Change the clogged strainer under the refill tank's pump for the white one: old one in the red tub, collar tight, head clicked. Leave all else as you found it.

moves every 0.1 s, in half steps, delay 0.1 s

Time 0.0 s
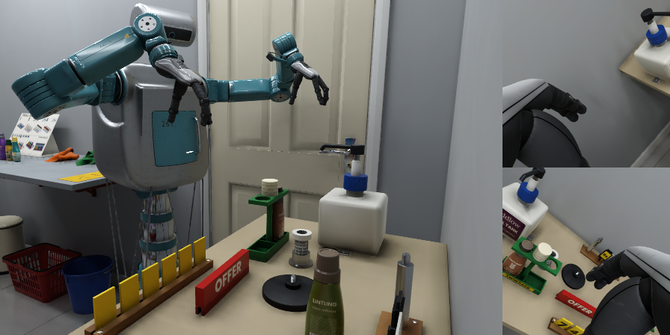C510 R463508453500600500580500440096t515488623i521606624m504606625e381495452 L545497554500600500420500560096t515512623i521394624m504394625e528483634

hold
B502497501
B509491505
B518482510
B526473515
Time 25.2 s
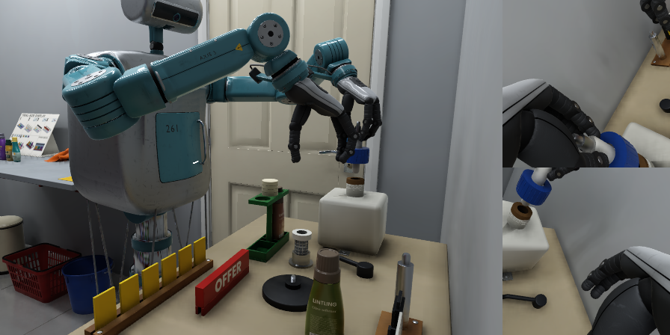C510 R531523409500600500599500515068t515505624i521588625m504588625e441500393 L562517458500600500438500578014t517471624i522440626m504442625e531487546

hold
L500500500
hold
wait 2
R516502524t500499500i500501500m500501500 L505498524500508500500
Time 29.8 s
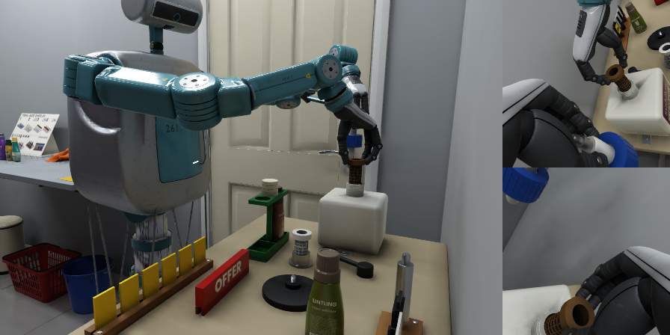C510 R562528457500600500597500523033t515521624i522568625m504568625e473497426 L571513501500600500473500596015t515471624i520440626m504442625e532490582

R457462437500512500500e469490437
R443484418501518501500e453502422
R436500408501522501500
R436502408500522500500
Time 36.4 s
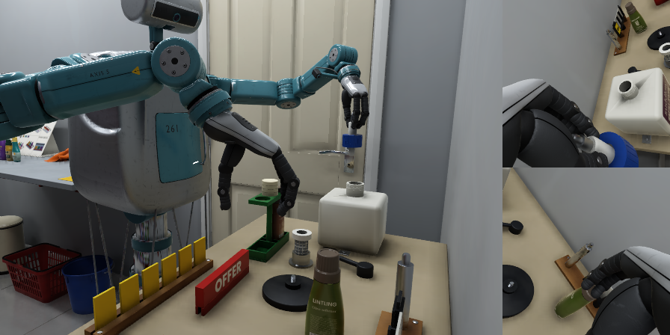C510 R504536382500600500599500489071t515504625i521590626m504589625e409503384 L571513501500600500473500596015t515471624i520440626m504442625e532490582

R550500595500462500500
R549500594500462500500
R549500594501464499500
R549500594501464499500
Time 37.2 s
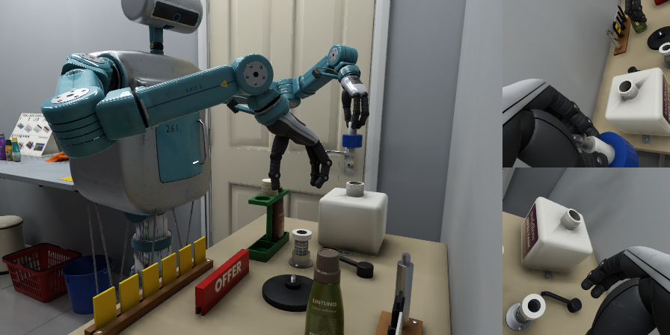C510 R524539421500600499592500540071t515504625i521590626m504589625e436509392 L571513501500600500473500596015t515471624i520440626m504442625e532490582

R521556542501492499500
R512548525501496499500
R504528510
hold
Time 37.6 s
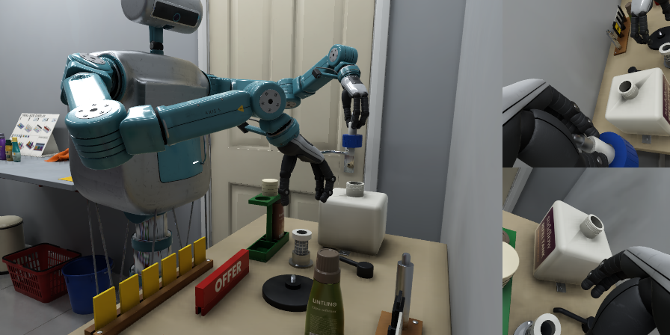C510 R527548428500600500590500544071t515504625i521590626m504589625e439513396 L571513501500600500473500596015t515471624i520440626m504442625e532490582

hold
R500500500
R500506500t500501500i500498500m500497501
R500526500t500503500i500496500m500495500e497504500
R499550499m500495500
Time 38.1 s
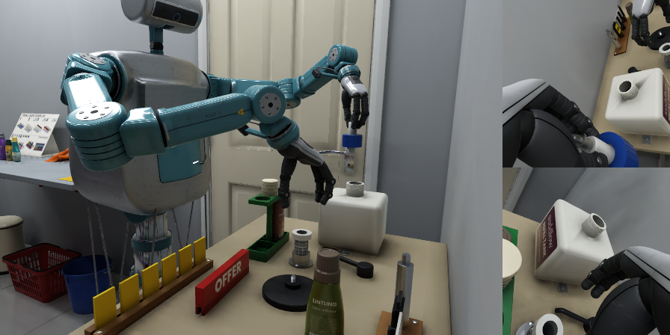C510 R527549428501600500590499544069t515504625i521589626m504588626e438514396 L571513501500600500473500596015t515471624i520440626m504442625e532490582

R499564499t500503500i500496500m500495500
R497566500t500503500i500496500m500495500
R500552500t500503500i500496500m500495500
R500536500t500504500i500496500m500495500
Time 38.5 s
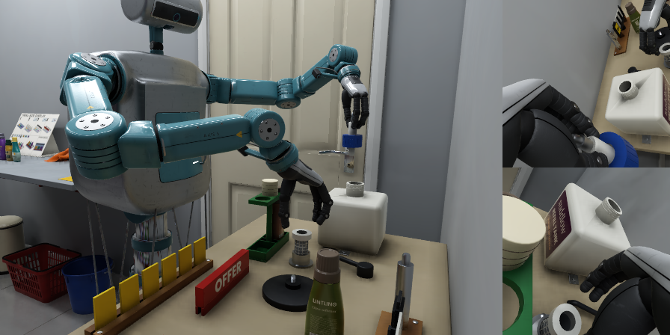C510 R527562428500600500590500543060t515508625i521583626m504581625e437519397 L571513501500600500473500596015t515471624i520440626m504442625e532490582

R500520500500502500500i500495500m500495500
Rt500504500i500495500m500495500
R500500500500500500500t500504500i500495500m500495500
Rt500504500i500494500m500495500
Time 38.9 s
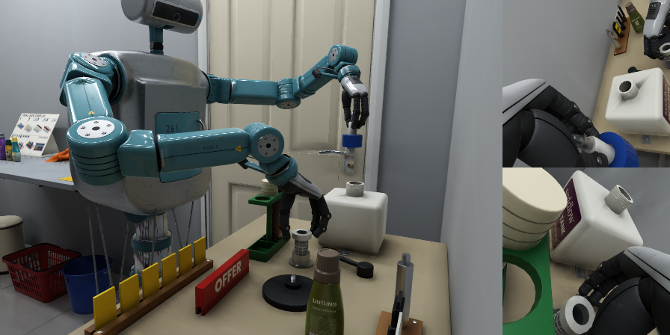C510 R527566428500600500590500543050t515512625i521578626m504575625e436520398 L571513501500600500473500596015t515471624i520440626m504442625e532490582

Rt500504500i500494500m500495500
Rt500505500i500494500m500495500 Lt501478493i500517493m500506498
Rt500505500i500494500m500495500
Rt500505500i500494500m500495500
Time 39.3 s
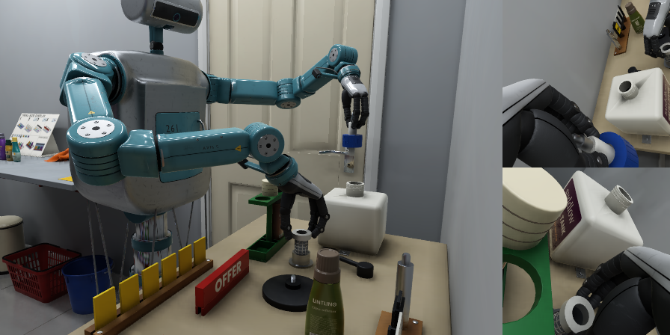C510 R527566428500600500590500543038t515517625i521570626m504569625e437520398 L571513501500600500473500596015t515471624i522441626m504441626e532490582

Rt500501500i500494500m500495500 Li498515494
Rt500505499i500497499m500499499
Rt500511498i500495498m500499499
R499494499t501516497i499493498m500498499
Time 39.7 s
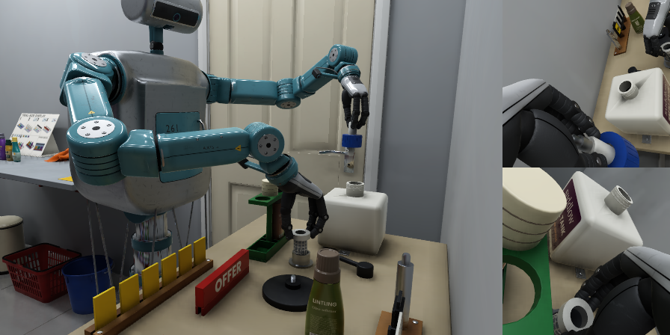C510 R527566428500600500590500543034t515518625i521567626m504566625e437520398 L571513501500600500473500596015t514471624i521441626m504441626e532490582

R500478500i499492498m500496499
R500460500t501515497i499490497m500494498 Lt504477492i499516494m500507497
R501444501
R503434503
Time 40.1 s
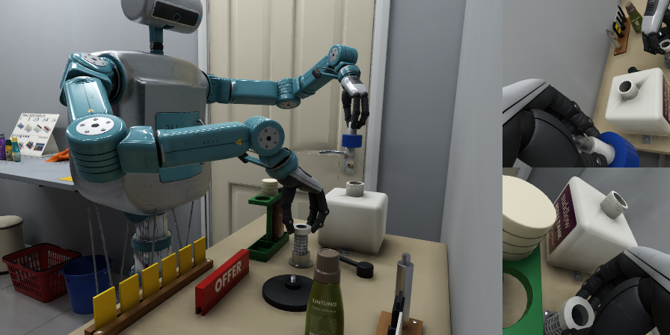C510 R527560428500600500590500543032t515520624i521567625m504566625e437517397 L571513501500600500473500596015t514471624i522441626m503441626e532490582

R510422507
R517414514
R523406522
R529404525e546450510
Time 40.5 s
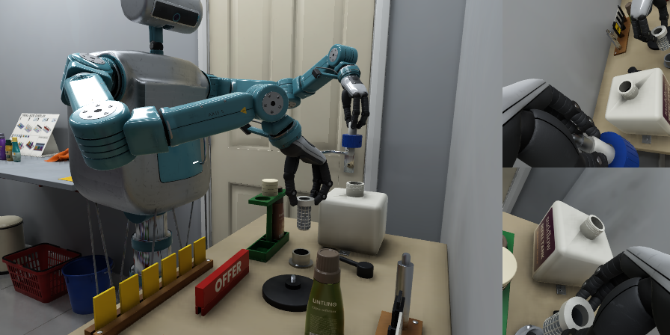C510 R529543430500600500590500543032t515520624i521567625m503566625e443510397 L571513501500600500473500596014t515470624i522441626m503442626e532490582

R542414534500504500500e557450521
R555430547500510500500e567456537
R566456558500512500500e572466552
R575476563500514500500e572472563
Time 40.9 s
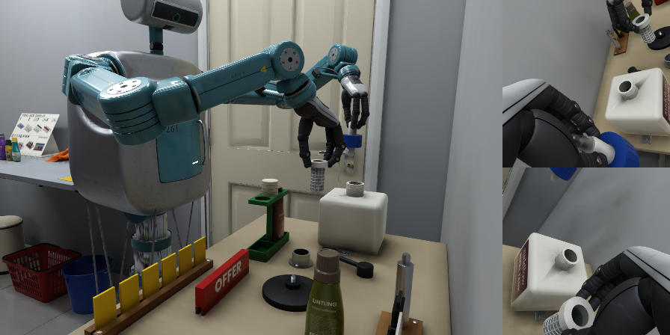C510 R539526438500600500592500539032t515520624i521567625m503566625e456501404 L571513501500600500473500596014t515470624i522441626m503442626e532490582

R578492566500516500500e568476570
R577498565500516500500
R569500558499514499500
R556502548500512497500
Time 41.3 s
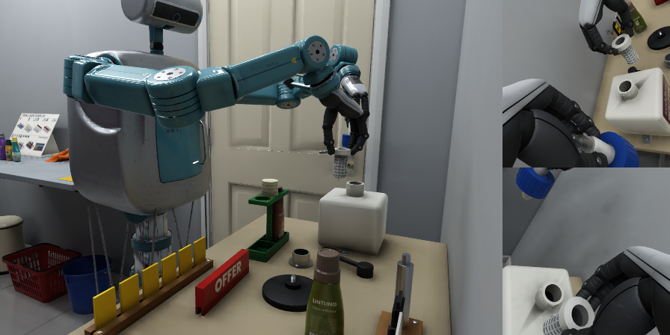C510 R555524452499600500596501529032t515520624i521567625m503566625e470495420 L571513501500600500473500596014t515470624i522441626m503442626e532490582

R538510533500508497500
R522516518499506499500
R510512507
hold
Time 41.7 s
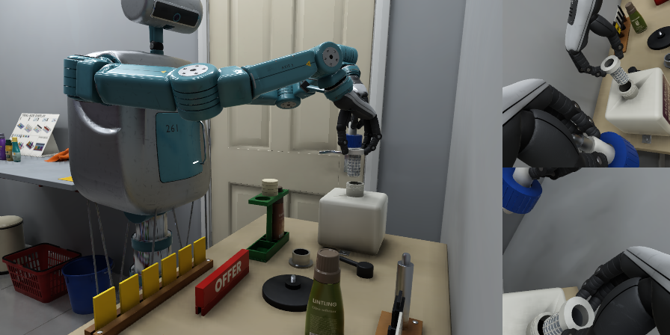C510 R562526458499600500597501523032t515520624i521567625m503566625e474495427 L571513501500600500473500596014t515470624i522441626m503442626e532490582

hold
R500500500501500499500
hold
R501502499
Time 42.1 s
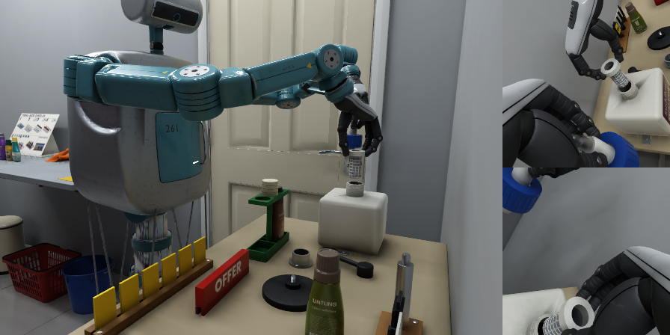C510 R562526458500600500597500523032t515520624i521567625m503566625e474495427 L571513501500600500473500596014t515470624i522441626m503442626e532490582

R501508499
R503514500
R503518500 Lt504478493
R501520501
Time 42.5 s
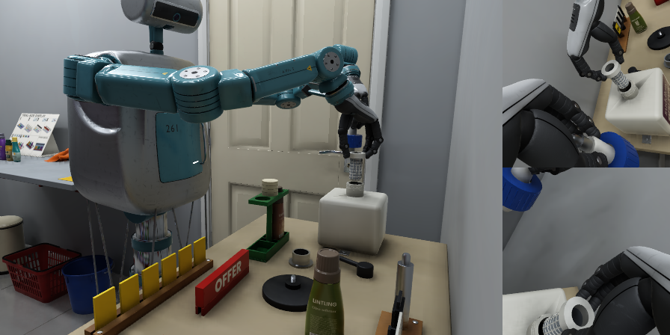C510 R563528458500600500597500523032t515520624i521567625m503566625e474496427 L571513501500600500473500596014t515470624i522441626m503442626e532490582

R501524501
R500528500
R500536500
R501544499
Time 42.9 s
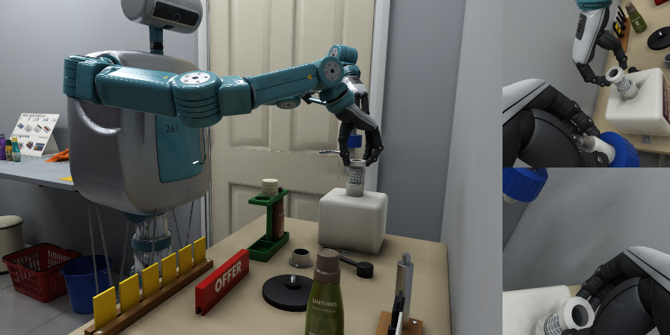C510 R563534458500600500597500523032t515520624i521567625m503566625e473499428 L571513501500600500473500596014t516470624i522440626m503442626e532490582

R500540500
R500530500
R500522500
R500518500
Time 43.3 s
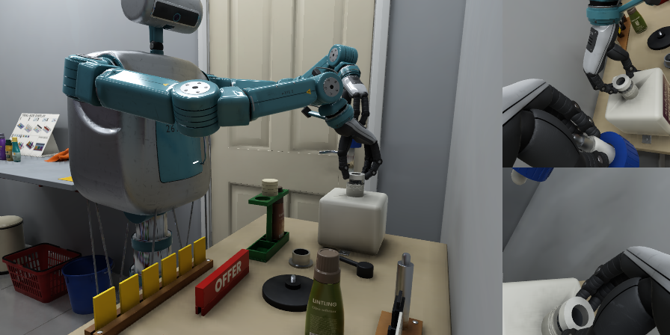C510 R563541458500600500597500523032t515520624i521567625m503566625e472503428 L571513501500600500473500596014t516470624i522440626m503442626e532490582

R500510500
Lt501479493i498517493
hold
hold
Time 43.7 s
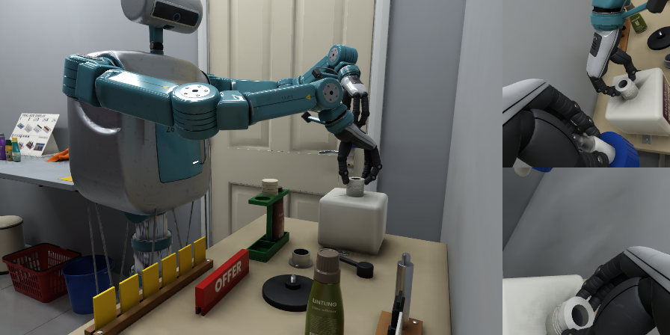C510 R563543458500600500597500523032t515520624i521567625m503566625e472504428 L571513501500600500473500596014t516470624i521440626m503442626e532490582

Rt500507499i500495499m500498499
Rt500501500i500499500m500499500
Rt500499500i500501500m500501500
Rt500499500i500502500m500502500 L500500497
R500498500t500498500i500502500m500503500 L497500486500490500500
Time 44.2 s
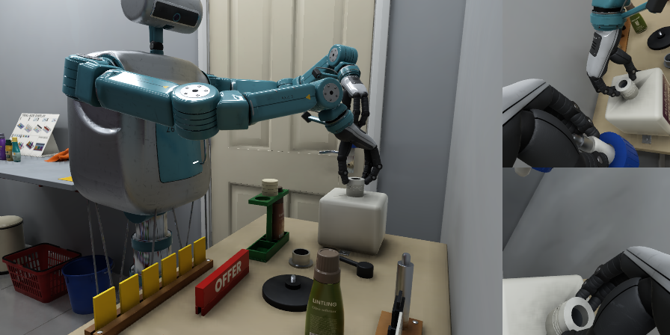C510 R563543458500600500597500523036t515518624i521569626m503568625e472504428 L571513501500600500473500596014t516470624i521440626m503442626e532490582

R500492500t500498500i500503500m500503500 L495502473500480500500
R500472500t500493500i500510500m500511500 L492502459500472500500
R500458494t500488500i500515500m500516500 L490502452500468500500
R495460470500506500500i500514500m501515500 L489502448500464500500
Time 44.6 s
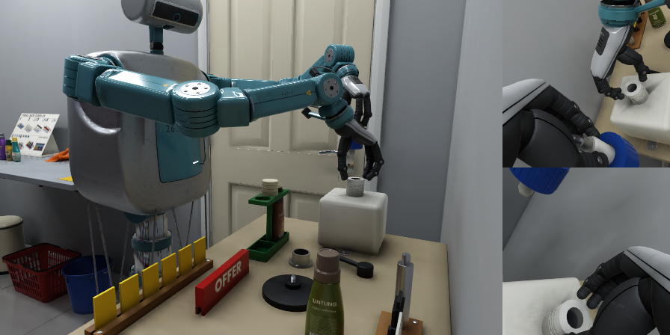C510 R563538458500600500597500523053t515511624i521579626m503578625e473501428 L569513493500600500456500590014t516470624i521440626m503442626e533489577

R490472438500512500500t500495500 L490502449500462500500
R487486413500518500500e475492451 L489502448499462499500t500485496i500513495m501504498
R485494400500522500500e473492450 L489500448499464499500
R485498394500522500500 L489502448500464500500
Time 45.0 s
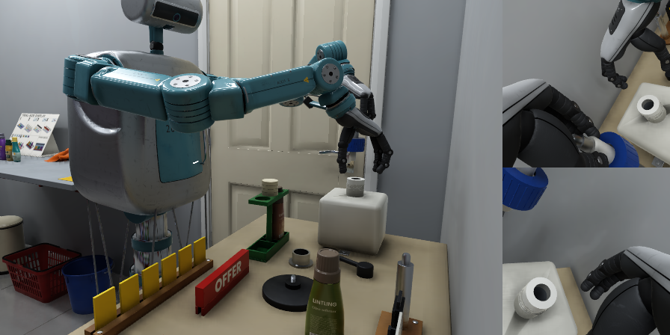C510 R561534442500600500599500511066t515506624i521587626m504587625e468499419 L567514482500600500433500574015t515471624i522441626m504442626e534488568

R483502393500522500500 L490502449500462500500t501483495
R483512396500522500500 L489504448500462500500m500505498
R485524403499520501500 L489502448500462500500t502483495
R491556434499514501500 L489502448500464500500
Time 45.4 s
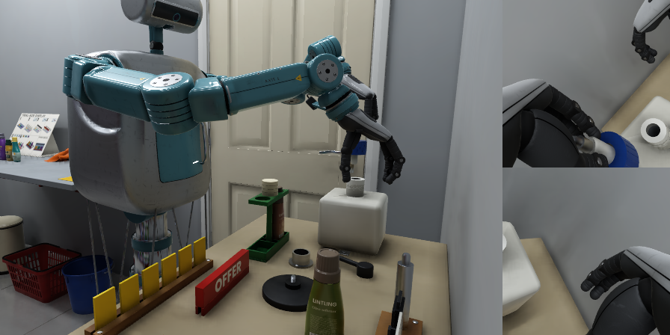C510 R558537420500600500600500495066t515506624i521587626m504587625e463500411 L565514471500600500415500553015t515471624i522441625m503442625e533486554

R495586468500508500500 L490502449501464499500e484482427
R498600490 L490504452501466499500e480484431
R500596497 L492504456499468499500e479490435
R500580503 L492512468499476499500e483496451
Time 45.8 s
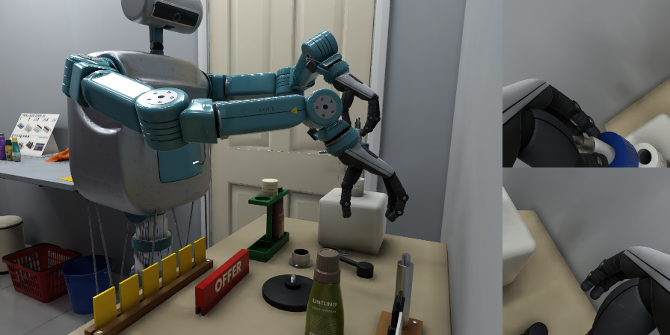C510 R557556415500600500600500492066t515506624i521587626m504587625e461509412 L563515461500600500405500530015t515471624i522441625m503442625e529483539

R500560503 L495522482500486500500
R501532501 L500516492500494500500
hold
R499500501
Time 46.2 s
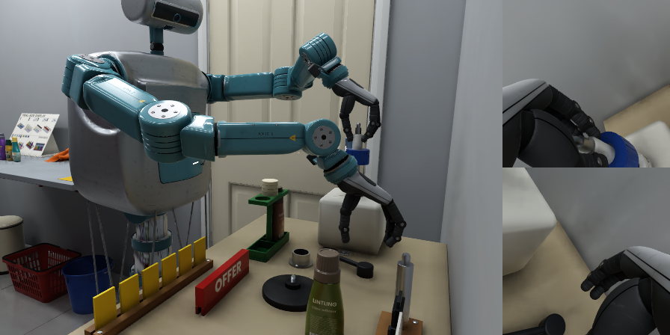C510 R557564415500600500600500492066t515506624i521587626m504587625e461513414 L563518458500600500403500523015t515471624i522441625m503442625e527484536

hold
R500504500t500503500i500498500m500497500 L500502500
R500522500500498500500t500505500i500496500m500495500 L500508500t503482495
R501544501500494500500i500496500m500495500 L499518499
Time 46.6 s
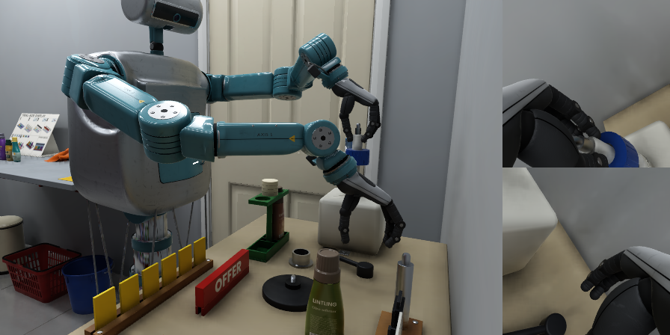C510 R557566415500600500600500492062t515508624i521585626m504585625e461514414 L563519458500600500403500523015t515471624i522441625m503442625e527484536

R501556501500492500500t500504500i500496500m500495500 L499528499
R500556500500494500500t500504500i500496500m500495500 L500532500
R500546500500496500500t500504500i500495500m500495500 L501532501
R500532500t500504500i500495500m500495500 L500530500
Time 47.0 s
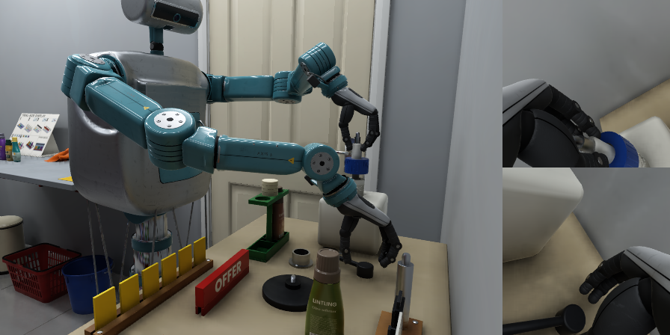C510 R557577416500600500600500497051t515513624i521580626m504578625e462517419 L563525458500600500403500523015t515471624i522441625m503442625e528488536

R500518500t500504500i500495500m500495500 L499526499
Rt500504500i500494500m500495500 L499522499
Rt500504500i500494500m500495500 L500520500
Rt500504500i500494500m500495500 L500520500
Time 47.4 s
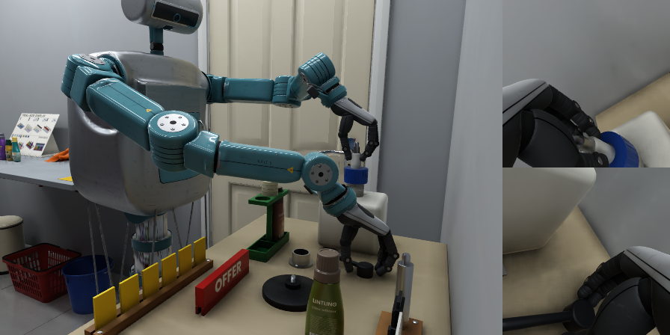C510 R557579416500600500600500497040t515518624i521573626m504572625e463518420 L562530458500600500403500523015t515471624i522441625m503442625e528491536

Rt500504500i500494500m500495500 L499518501
Rt500505500i500494500m500495500 L499516501
Rt500505500i500494500m500495500
Rt500505500i500494500m500495500
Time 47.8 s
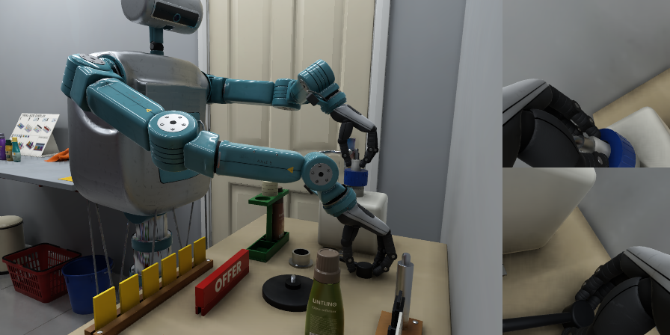C510 R557579416500600500600500497029t515522625i521566626m504566626e463518420 L562533458500600500403500524015t516471624i522441626m503442625e528493537

Rt500500499i500499500m500495500 L500500500
Rt500507499i500495499m500498499
Rt501518496i500490497m500496498
Rt502527492i499484494m500494496
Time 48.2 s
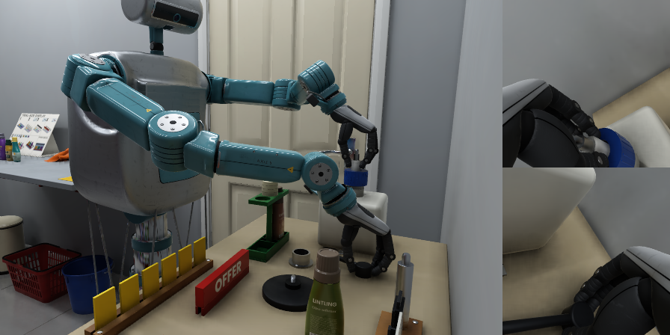C510 R557579416500600500600500497025t515524624i521564626m504564626e463518420 L562533458500600500403500523015t516471624i522441626m503442625e528493537

Rt503527491i499483493m500492496
Rt503527491i499482493m500490496
R500498500i499483494
R500494500t502520495i499487496m501493498
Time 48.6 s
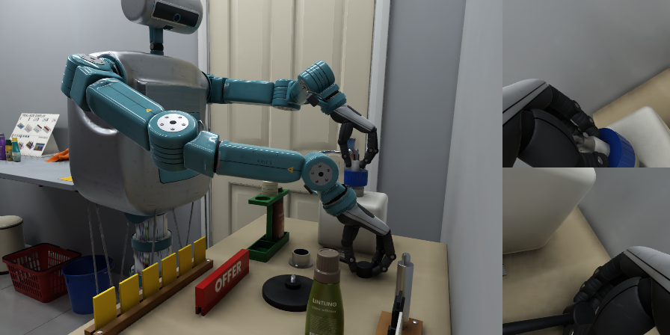C510 R557579416500600500600500497023t515525624i522563625m504564625e462518420 L562533458500600500403500523015t516471624i522441626m503442625e528493537

R500486500t502519495i499488496
R500482500
R500486500m500493498
hold
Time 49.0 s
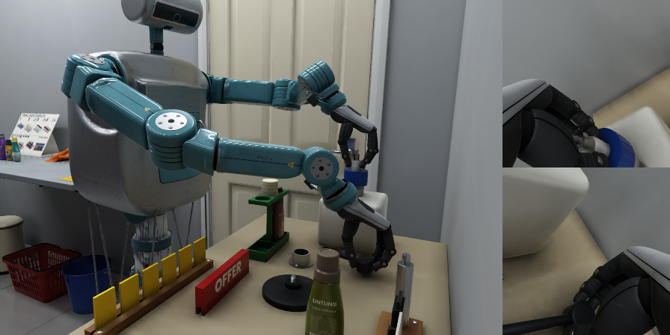C510 R557576415500600500600500497024t515525624i522563625m504564625e462517418 L562533458500600500403500524015t516471624i522441626m503442625e528493537

hold
hold
R501472501e498484487 Lt501491498i499507498m501503499
R501440501e495472476 Lt499500500i500501500m500501500
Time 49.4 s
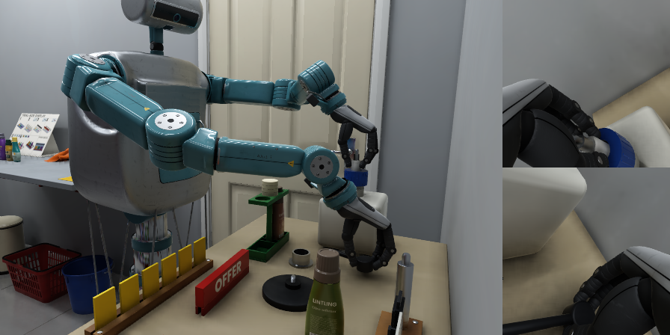C510 R557574416500600500600500497024t515525624i522563625m504564625e462516417 L562533458500600500403500524015t516471625i522441626m503442626e528493537

R499412499e494464472 Lt500501500i500499500m500499500
R497400500e495460473 Lt500501500i500499500m500498500
R499388499e499454475 Lt500502500i500498500m500497500
R497388500e501452479 Lt500502500i500497500m500497500
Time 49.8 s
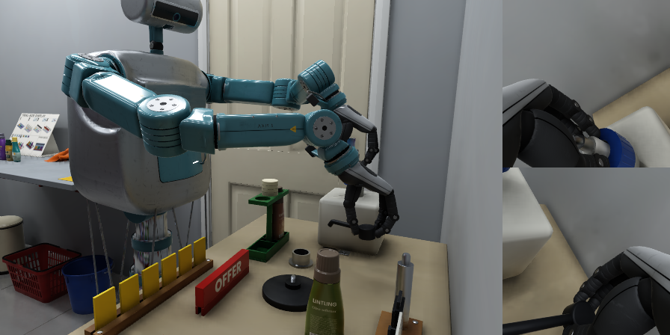C510 R557554416500600500600500497024t515525624i522563625m504564625e461508411 L562533458500600500403500523019t515473625i523438626m503439626e528492537

R486390495500502500500 Lt500507499i499490499m500489499
R469396492500504500500 Lt500511499i499486499m500485499
R446408487500506500500 Lt500515500i499483500m501482500
R430420483501508501500t503523494i499486496m500492497 L500502500t500513500i499486500m501486500
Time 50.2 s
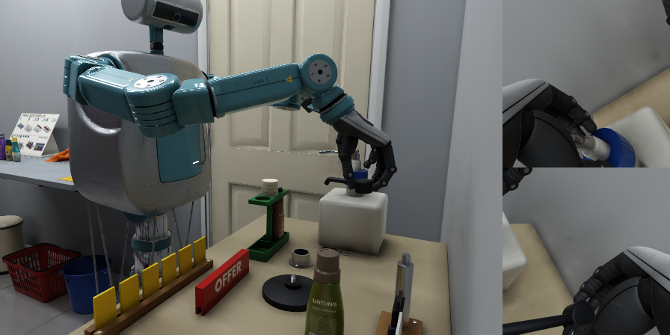C510 R551531414501600500600499494024t515525624i522563625m504564625e457500404 L562533458500600500403500524045t515484624i522424625m503424625e528492537

R419434478501508501500t503525492i498485495 L501508499t500507500
R417446479501508501500t504528491i498483494m501491496 L500516497500500497500
R429460482501508501500 L500518497498500496500i500499500
R446472487501506501500t503527491 L503518494498500496500
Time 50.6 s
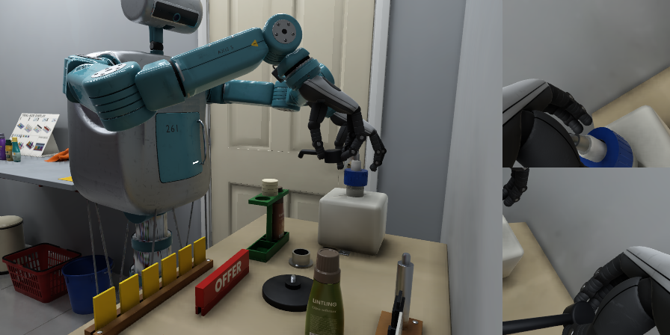C510 R534519410501600500599499488023t516525624i520563625m504563625e445497394 L562536458502600500403502524060t515491624i521416625m504416625e528494537

R472484492 L514514483
R491496497 L519510474500500497500
L517506500
L515502531t501495501
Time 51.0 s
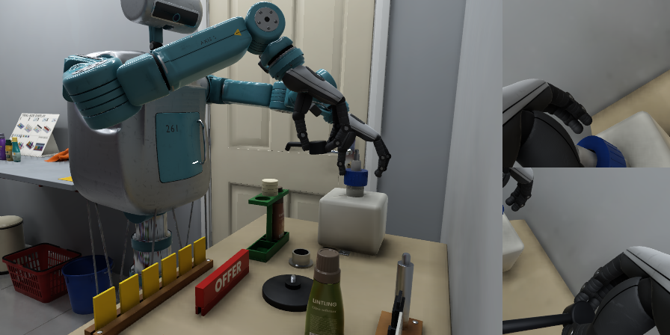C510 R530517409500600500599500487023t516525624i520563625m505563625e442497392 L565538455503600499403503524065t516496624i521416625m504416625e526495534

R501500501499500501500 L525502546t500493500
Re499492499 L541502541t497491500e514496535
L551502521t498488500e506492511
L557502499t500486500e495492487
